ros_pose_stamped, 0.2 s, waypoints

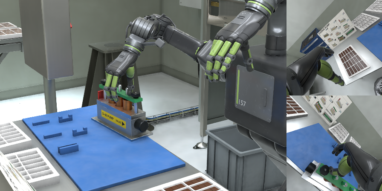R 422 -254 160, 0 -1 -100, 97 24 -1, 48, tips 13 16 122, 23 78 125, 7 79 125, -10 40 66, -22 39 60. L 373 208 343, 0 0 -100, -100 0 0, 96, tips 15 12 123, 21 -106 124, 4 -106 125, -13 -107 122, -28 -104 102. Base. Camera 1031 991 625, -46 -83 -32, -87 49 -1
right_pose: {position: {x: 0.4216, y: -0.2540, z: 0.1599}, orientation: {x: 0.616, y: 0.788, z: -0.005, w: 0.003}}
right_gripper: {position: 0.0476}
right_thumb: {thumb_x: 0.0134, thumb_y: 0.0160, thumb_z: 0.1218}
right_index: {index_x: 0.0235, index_y: 0.0783, index_z: 0.1251}
right_middle: {middle_x: 0.0065, middle_y: 0.0789, middle_z: 0.1252}
right_ring: {ring_x: -0.0098, ring_y: 0.0404, ring_z: 0.0662}
right_little: {little_x: -0.0216, little_y: 0.0390, little_z: 0.0600}
left_pose: {position: {x: 0.3726, y: 0.2082, z: 0.3428}, orientation: {x: 0.708, y: -0.707, z: 0.000, w: 0.001}}
left_gripper: {position: 0.0960}
left_thumb: {thumb_x: 0.0150, thumb_y: 0.0120, thumb_z: 0.1231}
left_index: {index_x: 0.0211, index_y: -0.1056, index_z: 0.1242}
left_middle: {middle_x: 0.0040, middle_y: -0.1062, middle_z: 0.1253}
left_ring: {ring_x: -0.0126, ring_y: -0.1069, ring_z: 0.1215}
left_little: {little_x: -0.0282, little_y: -0.1044, little_z: 0.1022}
base: {forward: 0.0000, left: 0.0000, turn_left: 0.000}

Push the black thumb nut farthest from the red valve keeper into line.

right_pose: {position: {x: 0.4169, y: -0.2522, z: 0.1581}, orientation: {x: 0.618, y: 0.786, z: -0.006, w: 0.002}}
right_gripper: {position: 0.0595}
right_thumb: {thumb_x: 0.0167, thumb_y: 0.0036, thumb_z: 0.1216}
right_middle: {middle_x: 0.0068, middle_y: 0.0793, middle_z: 0.1252}
right_ring: {ring_x: -0.0099, ring_y: 0.0405, ring_z: 0.0662}
right_little: {little_x: -0.0214, little_y: 0.0389, little_z: 0.0600}
left_pose: {position: {x: 0.3718, y: 0.2083, z: 0.3430}, orientation: {x: 0.708, y: -0.707, z: 0.000, w: 0.001}}
